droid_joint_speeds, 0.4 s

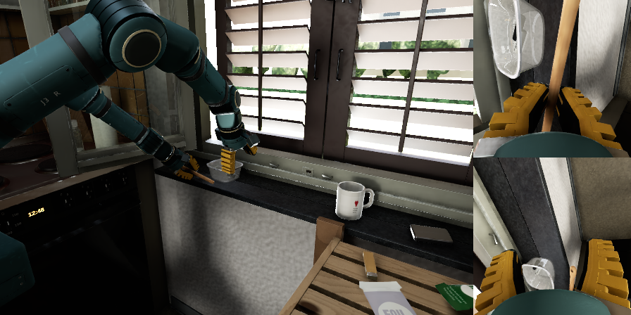R joints 27 44 20 81 132 -39 117, 683 -356 153, 35 -4 -94, -91 23 -35, 70. L joints -37 81 -34 67 96 8 9, 754 -117 53, 66 -26 -71, -66 25 -71, 9. Torso joints 105. Camera -41 -759 454, 82 47 -33, 49 -87 -2

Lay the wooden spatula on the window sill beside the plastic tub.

[0.08, -0.06, 0.03, 0.04, 0.03, 0.00, -0.08, 0.21, -0.28, 0.37, -0.61, -0.06, 1.57, 0.24, -0.70, 0.96, 0.000]
